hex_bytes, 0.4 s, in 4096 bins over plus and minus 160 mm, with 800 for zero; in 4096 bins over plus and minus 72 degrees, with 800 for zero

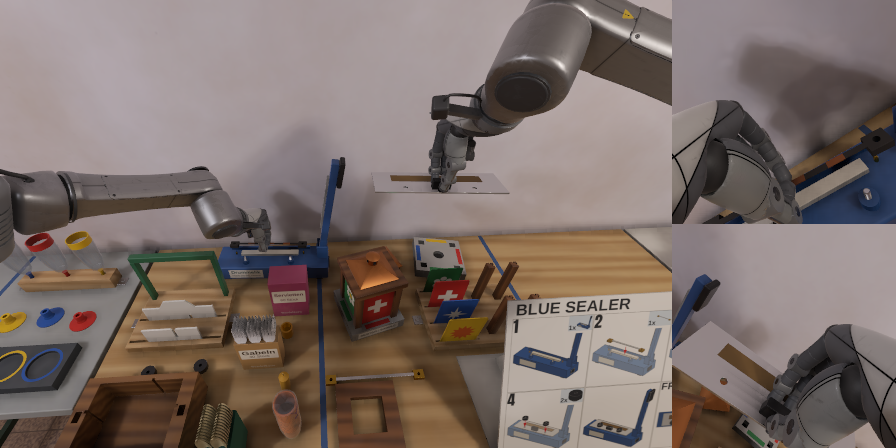R 183 286 451, 0 100 0, -1 0 100, 7, tips 17 39 134, 26 62 135, 7 62 135, -11 47 60. L -185 576 596, 16 99 7, -1 7 -100, 0, tips 19 -44 122, 20 -58 123, 7 -47 75, -11 -44 67. Base. Head -6 40. Camera 669, 0 65 76, 100 0 0

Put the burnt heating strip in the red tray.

800800800800800800FFF8008008008008008008008008008008008008048067E8800800800FFF8008008008008008008008008008008008008008008007E0800
